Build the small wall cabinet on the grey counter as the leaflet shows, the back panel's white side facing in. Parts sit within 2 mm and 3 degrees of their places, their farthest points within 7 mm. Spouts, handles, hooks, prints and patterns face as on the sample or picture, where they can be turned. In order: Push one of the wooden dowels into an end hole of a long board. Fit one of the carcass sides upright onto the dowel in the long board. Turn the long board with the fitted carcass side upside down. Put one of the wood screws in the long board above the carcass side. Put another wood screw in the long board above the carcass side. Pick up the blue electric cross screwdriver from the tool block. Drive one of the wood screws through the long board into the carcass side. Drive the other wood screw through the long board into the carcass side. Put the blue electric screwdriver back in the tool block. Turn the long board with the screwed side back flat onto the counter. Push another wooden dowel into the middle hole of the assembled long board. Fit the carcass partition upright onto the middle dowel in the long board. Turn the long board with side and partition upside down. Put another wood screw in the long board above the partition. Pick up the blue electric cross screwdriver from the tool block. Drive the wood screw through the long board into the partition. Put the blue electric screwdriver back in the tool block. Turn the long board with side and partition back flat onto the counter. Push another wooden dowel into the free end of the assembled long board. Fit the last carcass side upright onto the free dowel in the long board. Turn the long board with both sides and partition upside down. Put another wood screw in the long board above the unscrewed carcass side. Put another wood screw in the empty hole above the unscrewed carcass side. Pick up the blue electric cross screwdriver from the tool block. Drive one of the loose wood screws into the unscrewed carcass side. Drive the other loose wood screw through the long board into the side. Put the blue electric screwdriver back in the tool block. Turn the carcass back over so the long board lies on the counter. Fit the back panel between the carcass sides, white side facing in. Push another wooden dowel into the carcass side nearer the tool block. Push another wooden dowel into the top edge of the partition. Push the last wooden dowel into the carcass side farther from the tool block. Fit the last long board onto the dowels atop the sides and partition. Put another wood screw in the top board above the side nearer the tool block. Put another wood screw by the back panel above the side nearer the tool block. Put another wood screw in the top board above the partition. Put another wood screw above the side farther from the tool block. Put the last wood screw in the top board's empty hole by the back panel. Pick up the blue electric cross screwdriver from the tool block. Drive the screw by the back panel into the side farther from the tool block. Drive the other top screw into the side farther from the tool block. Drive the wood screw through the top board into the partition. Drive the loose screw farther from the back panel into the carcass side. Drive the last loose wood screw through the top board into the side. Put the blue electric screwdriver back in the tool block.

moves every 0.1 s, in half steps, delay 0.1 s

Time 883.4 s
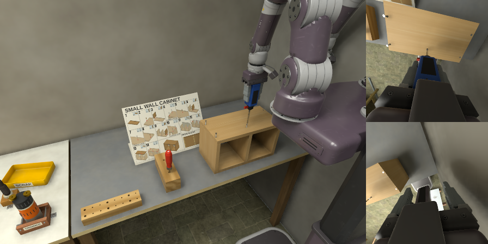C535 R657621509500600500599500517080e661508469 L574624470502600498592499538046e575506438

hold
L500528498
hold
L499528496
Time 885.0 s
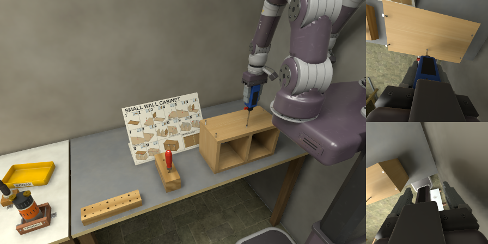C535 R657621509500600500599500517080e661508469 L574626470501600497592500538046e575507439

hold
hold
L499528496
hold
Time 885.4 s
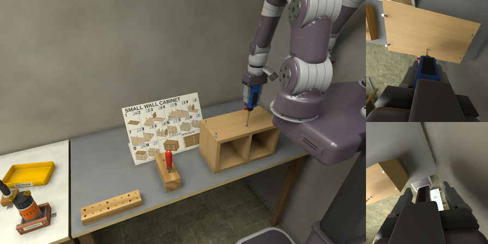C535 R657621509500600500599500517080e661508469 L574626470501600498592500539046e575507439

hold
hold
L499526496
hold
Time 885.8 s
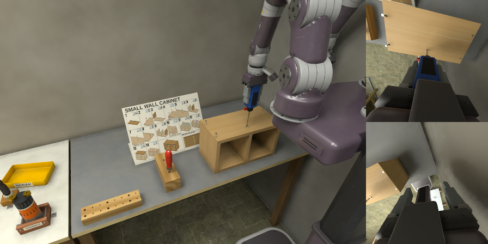C535 R657621509500600500599500517080e661508469 L574626470501600497592500539046e575507439

hold
hold
hold
L499526496
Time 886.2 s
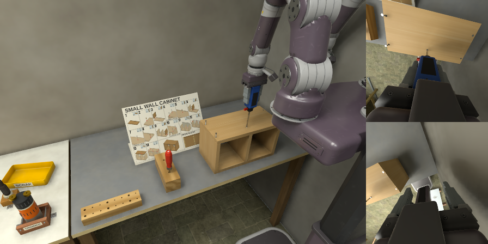C535 R657621509500600500599500517080e661508469 L574626470501600497592500539046e575507440

L499528496
hold
hold
L499528496
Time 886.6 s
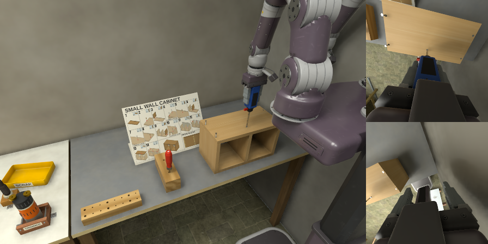C535 R657621509500600500599500517080e661508469 L574627470501600498592500539046e575508440

hold
hold
hold
hold
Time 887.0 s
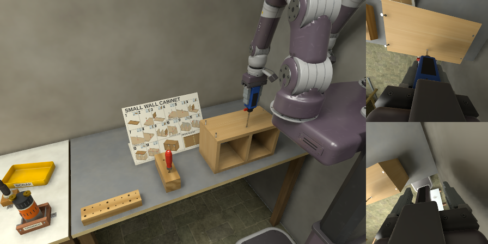C535 R657621509500600500599500517080e661508469 L574627470501600498592500539046e575508440

L499526496
L499526496
L499526496
hold
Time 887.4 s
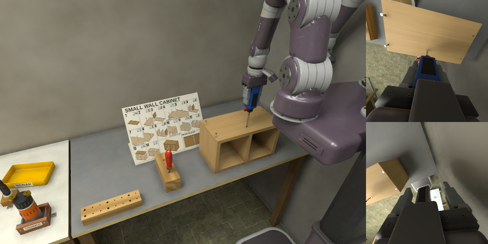C535 R657621509500600500599500517080e661508469 L574627470501600498592500539046e575508440

L499526496
hold
L499526496
hold
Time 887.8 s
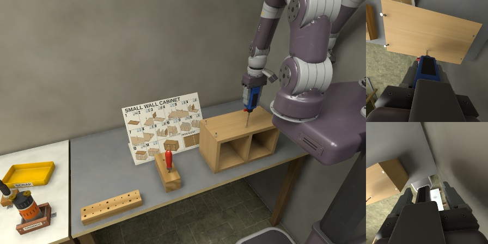C535 R657621509500600500599500517080e661508469 L574628470501600498592500539046e575508440

L499526496
hold
L499526496
hold
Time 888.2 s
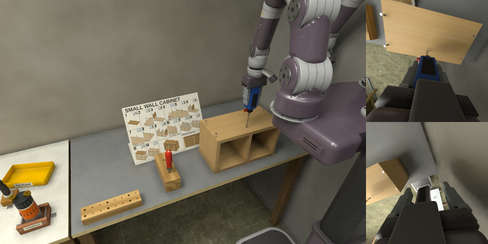C535 R657621509500600500599500517080e661508469 L574628470502600498592500539046e575508440

hold
L499526496
L499528496
hold
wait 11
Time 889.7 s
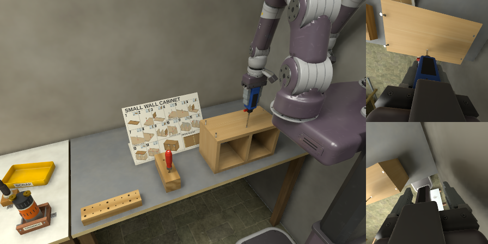C535 R657621509500600500599500517080e661508469 L574628470501600498592500539046e575508441

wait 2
L499522496
L499512496
L499496496
L499476496
L489452490
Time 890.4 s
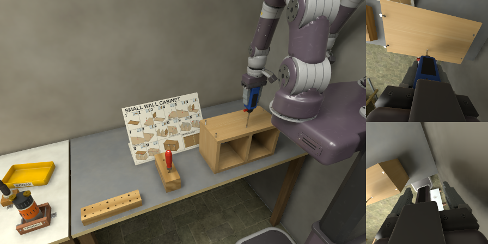C535 R656621510500600500599500517080e661508469 L574627470502600498593499537046e575508440

L477442483
L461442475
L443448469
L425460463
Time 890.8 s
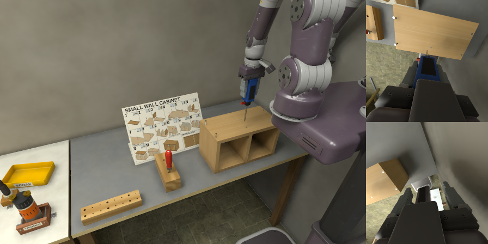C535 R657621509500600500599500517080e661508469 L567616466502600498593499537046e573500432

L416472461
L411484457
L412492454
L421496458
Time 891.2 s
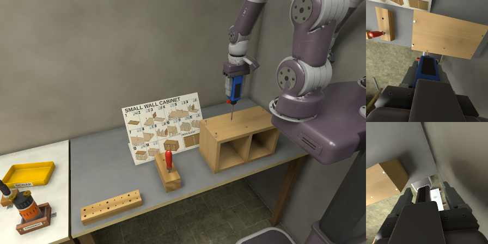C535 R656621510500600500599500517080e661508469 L549611458503600498593498537046e565496423

L431498464
L452498473
L471498483
L488498493
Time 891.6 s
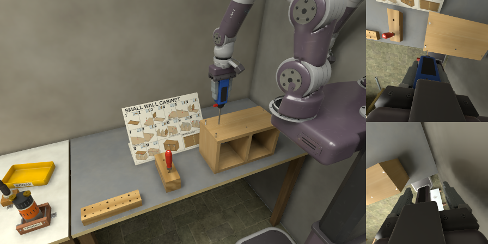C535 R656621509500600500599500517080e661508469 L536611452503600498593498537046e558497420

L497498497500500502500
hold
hold
hold
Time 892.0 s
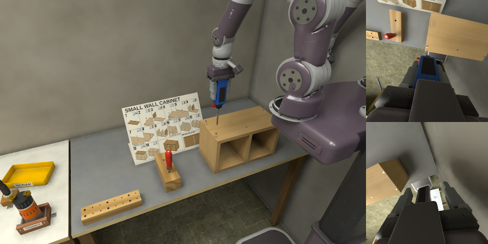C535 R656621509500600500599500517080e661508469 L535611452502600498593499537046e558497420

L500506498
L500516498
L500522500
L502526500
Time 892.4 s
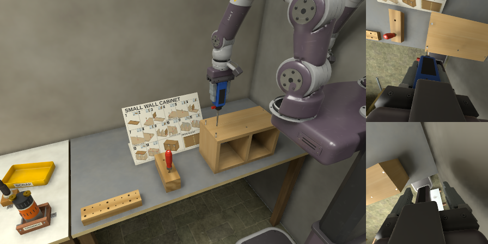C535 R656621509500600500599500517080e661508469 L535613452502600498593499537046e557498421

L501526498
L501524496
L501522496
L501520498
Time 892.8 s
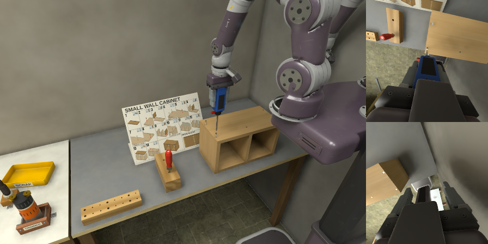C535 R656621509500600500599500517080e661508469 L535620452502600498593499537046e554501424

L501516498
L501512498
L501514498
L501516498
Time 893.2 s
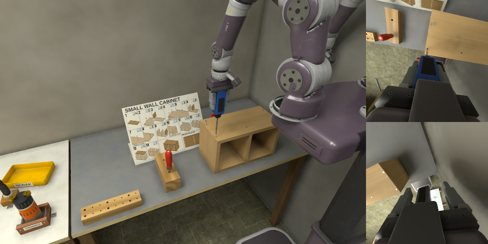C535 R657621509500600500599500517080e661508469 L535623452501600498593499537046e553503426

L501516498
hold
L500518498
hold
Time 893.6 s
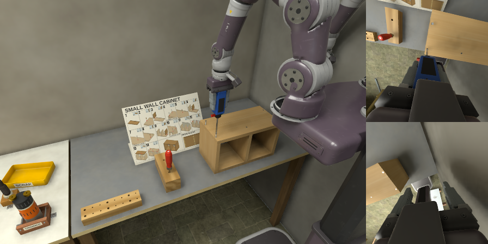C535 R657621509500600500599500517080e661508470 L535623452501600498593500538046e553504427

L499518496
L499518496
L500518498
L500518498
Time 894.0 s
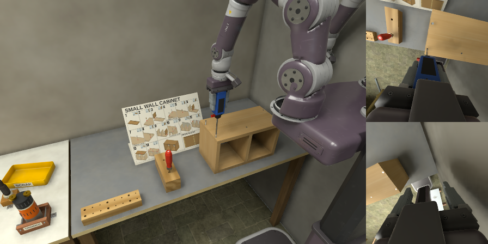C535 R657621509500600500599500517080e661508469 L535623452502600498593499538046e552504427

L500518498
L500518498
hold
hold
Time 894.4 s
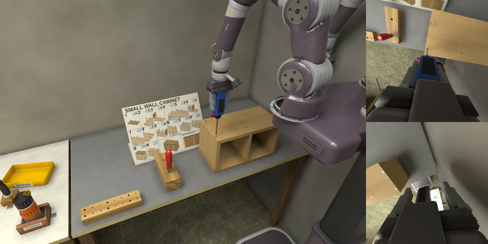C535 R657621509500600500599500517080e661508469 L535623452502600497593500538046e552504427

hold
hold
hold
L500520498
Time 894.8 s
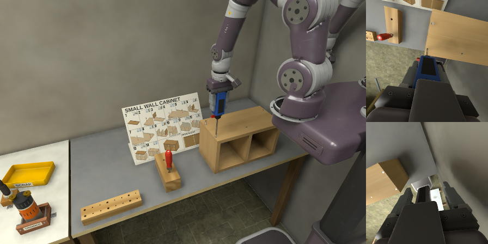C535 R657621509500600500599500517080e661508469 L535624452502600497593500538046e552504428

L500526498
hold
L500526498
L500526498
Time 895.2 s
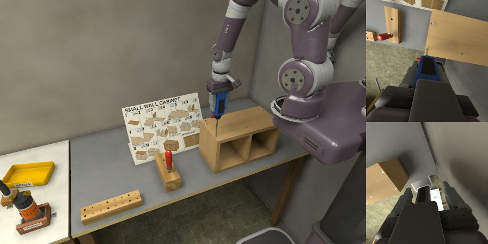C535 R657621509500600500599500517080e661508470 L535624452501600498592500538046e552505428

hold
L500526498
L500526498
L500526498
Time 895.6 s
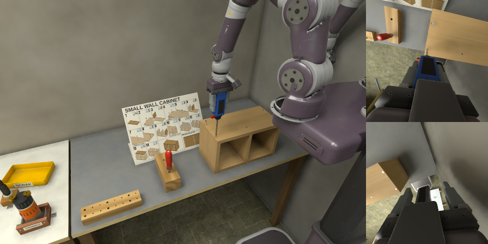C535 R657621509500600500599500517080e661508469 L535625452501600497592500538046e552505428

L500526498
hold
L500526498
L500526498
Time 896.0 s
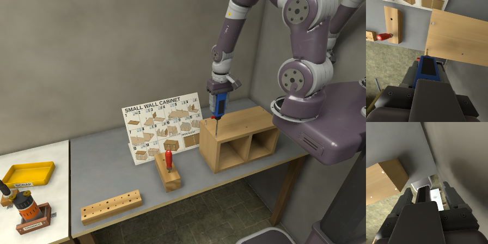C535 R657621509500600500599500517080e661508469 L535625452501600498592500538046e552505428

L500526498
L500526498
L500526498
hold
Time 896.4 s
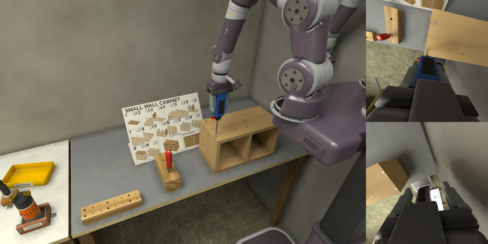C535 R657621509500600500599500517080e661508469 L535625452501600498592500538046e552506428

L500526498
L500526498
L500526498
L500526498
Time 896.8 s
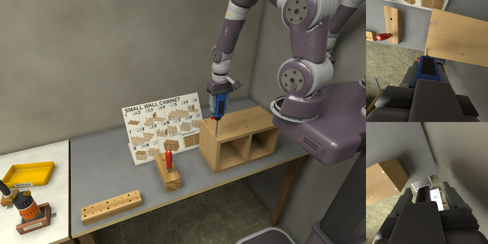C535 R657621509500600500599500517080e661508469 L535626452501600498592500538046e551506429

L500526498
L500526498
L500526498
L500526498
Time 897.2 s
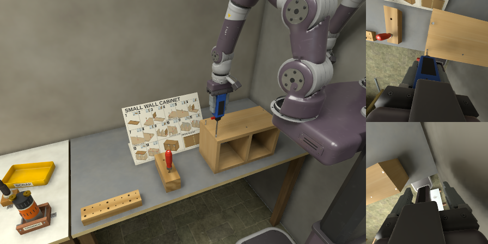C535 R657621509500600500599500517080e661508469 L535626452501600498592500539046e551506429

hold
L500526498
hold
hold
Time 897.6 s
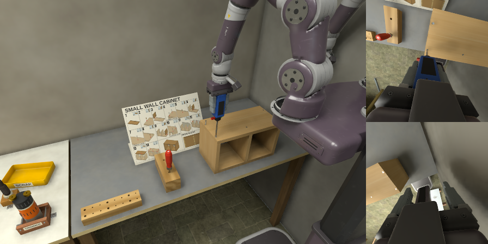C535 R657621509500600500599500517080e661508469 L535626452501600498592500539046e551506429

hold
hold
L500524498
L500526498
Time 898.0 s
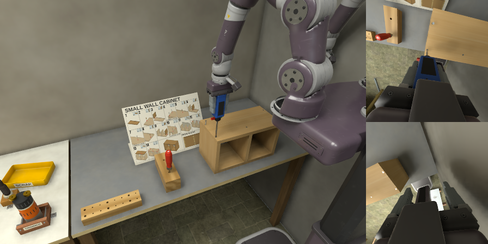C535 R657621509500600500599500517080e661508469 L535627452501600497592500539046e551506429

L500526498
L500526498
L500526498
hold
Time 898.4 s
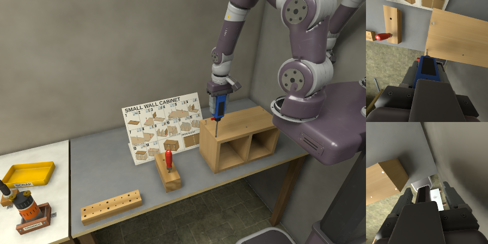C535 R657621509500600500599500517080e661508469 L535627452501600497592500539046e551507429

L500526498
hold
L500526498
hold
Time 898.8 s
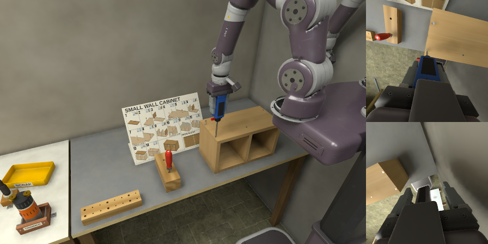C535 R657621509500600500599500517080e661508469 L535627452501600497592500539046e551507429

L500526498
hold
hold
L500526498
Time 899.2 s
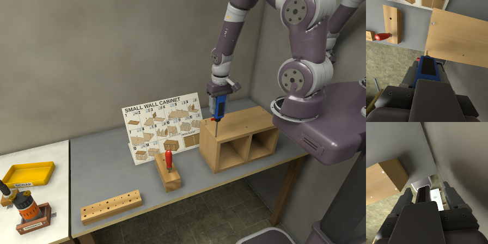C535 R657621509500600500599500517080e661508469 L535628452501600497592500539046e551507430

hold
hold
L500526498
hold
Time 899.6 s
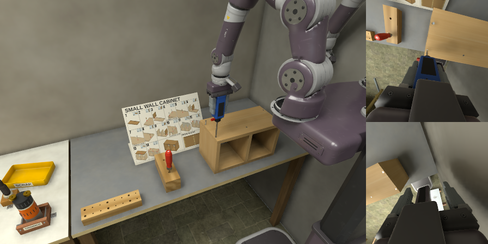C535 R657621509500600500599500517080e661508469 L535628452501600497592500539046e550507430

hold
hold
L500526498
hold
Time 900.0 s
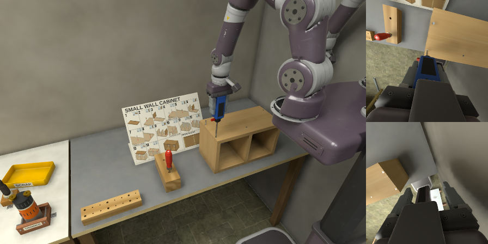C535 R657621509500600500599500517080e661508469 L535628452501600497592500539046e550507430

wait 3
L499526496
hold
hold
L500528498
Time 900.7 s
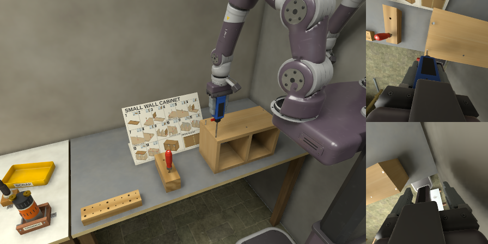C535 R657621509500600500599500517080e661508469 L535628452501600498592500539046e550507430

hold
hold
hold
hold
hold
